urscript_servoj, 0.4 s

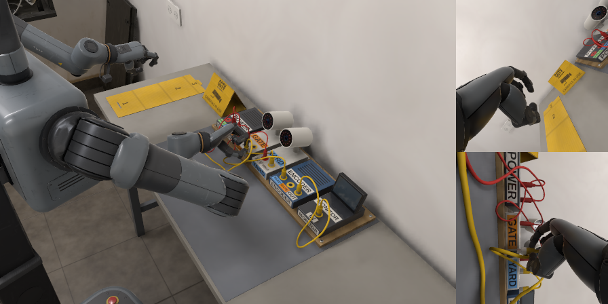R joints 45 38 -87 93 -28 -94 63, 592 -149 70, 48 -75 -45, 86 32 39, 1, tips 15 33 108, 25 55 109, 6 45 63, -14 43 56. L joints 42 103 -77 130 -28 -35 105, 545 282 195, 56 14 -82, -80 34 -49, 12, tips 18 -26 107, 26 -66 109, 6 -44 75, -13 -41 66. Torso joints 726. Base. Camera -178 -808 927, 54 53 -65, 70 -71 1
servoj([0.7866, 0.6552, -1.5200, 1.6270, -0.4888, -1.6441, 1.1077]) # right
rq_move(252) # right
set_thumb([0.015, 0.033, 0.108]) # right
set_index([0.025, 0.055, 0.109]) # right
set_middle([0.006, 0.045, 0.063]) # right
set_ring([-0.014, 0.043, 0.056]) # right
servoj([0.7280, 1.8004, -1.3371, 2.2710, -0.4954, -0.6146, 1.8307]) # left
rq_move(222) # left
set_thumb([0.018, -0.026, 0.107]) # left
set_index([0.026, -0.066, 0.109]) # left
set_middle([0.006, -0.044, 0.075]) # left
set_ring([-0.013, -0.041, 0.066]) # left
set_torso([0.726])
set_base([0.000, 0.000, 0.0000])

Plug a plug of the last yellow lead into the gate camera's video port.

servoj([0.8385, 0.6456, -1.4783, 1.6043, -0.4405, -1.6097, 1.0598]) # right
rq_move(255) # right
set_thumb([0.018, 0.041, 0.104]) # right
set_index([0.025, 0.047, 0.105]) # right
set_ring([-0.013, 0.043, 0.056]) # right
servoj([0.7290, 1.8005, -1.3370, 2.2705, -0.4925, -0.6130, 1.8287]) # left
set_index([0.026, -0.067, 0.109]) # left
set_middle([0.006, -0.044, 0.076]) # left
set_base([0.000, 0.000, 0.0001])
